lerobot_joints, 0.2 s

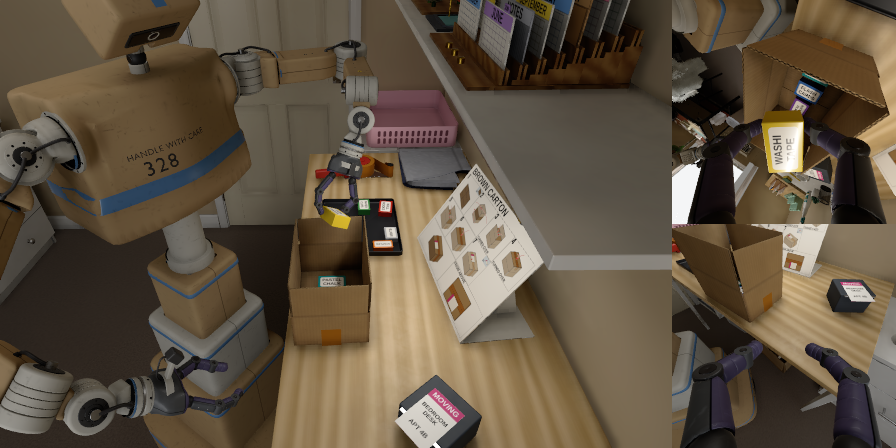R joints 25 54 -33 86 -54 20 119, 416 -247 168, 30 81 -51, 94 -35 0, 50, tips 0 -33 146, 0 33 146. L joints 91 59 -95 117 -59 16 28, 337 212 251, -3 -53 -85, 54 71 -46, 39, tips 0 27 146, 0 -28 146. Torso joints 618. Base. Camera 854 -513 872, -46 66 -60, 83 56 -2
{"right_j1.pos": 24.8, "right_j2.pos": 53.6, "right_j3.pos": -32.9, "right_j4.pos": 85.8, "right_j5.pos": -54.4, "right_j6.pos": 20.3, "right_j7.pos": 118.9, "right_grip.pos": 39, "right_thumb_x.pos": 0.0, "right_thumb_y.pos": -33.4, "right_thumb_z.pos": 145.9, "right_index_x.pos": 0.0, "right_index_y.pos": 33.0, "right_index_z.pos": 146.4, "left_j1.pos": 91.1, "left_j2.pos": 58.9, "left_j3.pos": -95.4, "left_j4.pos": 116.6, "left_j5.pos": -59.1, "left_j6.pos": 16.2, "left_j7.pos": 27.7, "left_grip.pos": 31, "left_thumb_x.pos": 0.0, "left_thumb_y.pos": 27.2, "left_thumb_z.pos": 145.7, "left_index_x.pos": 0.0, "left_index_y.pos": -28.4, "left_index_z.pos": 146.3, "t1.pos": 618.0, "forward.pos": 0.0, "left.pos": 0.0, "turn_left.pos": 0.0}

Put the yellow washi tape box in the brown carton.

{"right_j1.pos": 24.7, "right_j2.pos": 53.8, "right_j3.pos": -32.8, "right_j4.pos": 86.0, "right_j5.pos": -54.4, "right_j6.pos": 20.3, "right_j7.pos": 119.0, "right_grip.pos": 39, "right_thumb_x.pos": 0.0, "right_thumb_y.pos": -34.1, "right_thumb_z.pos": 145.7, "right_index_x.pos": 0.0, "right_index_y.pos": 32.6, "right_index_z.pos": 146.6, "left_j1.pos": 91.8, "left_j2.pos": 41.8, "left_j3.pos": -98.8, "left_j4.pos": 110.0, "left_j5.pos": -60.5, "left_j6.pos": 7.6, "left_j7.pos": 26.6, "left_grip.pos": 19, "left_thumb_x.pos": 0.0, "left_thumb_y.pos": 14.5, "left_thumb_z.pos": 142.4, "left_index_x.pos": 0.0, "left_index_y.pos": -7.7, "left_index_z.pos": 140.3, "t1.pos": 617.4, "forward.pos": 0.0, "left.pos": 0.0, "turn_left.pos": 0.0}
